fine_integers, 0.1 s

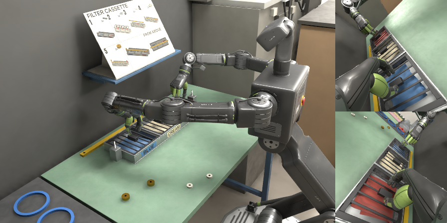R 559 -113 91, -1 2 -100, 13 99 1, 33, tips 15 23 124, 24 71 125, 6 71 125, -10 40 66, -21 39 60. L 598 275 92, 2 2 -100, 13 99 2, 33, tips 15 -23 124, 24 -71 125, 6 -71 125, -10 -40 66, -21 -39 60. Base. Camera -255 1318 915, 47 -74 -48, -86 -51 -5
55912,-11343,9124,-1974,-31236,-233,3339,1513,2266,12434,2383,7113,12541,618,7098,12525,-975,4009,6631,-2100,3881,5986,59759,27479,9187,2020,31160,314,3330,1498,-2283,12397,2372,-7085,12486,615,-7141,12523,-978,-4020,6619,-2098,-3874,5975,0,0,0

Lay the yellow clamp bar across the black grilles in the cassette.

55491,-11733,9385,-2790,-31163,-233,3325,1541,2259,12436,2387,7170,12541,614,7060,12534,-982,4016,6560,-2076,3872,5992,59391,27559,9234,1070,31229,318,3358,1511,-2261,12399,2370,-7092,12484,612,-7149,12519,-981,-4027,6617,-2072,-3866,5979,4,-1,-2
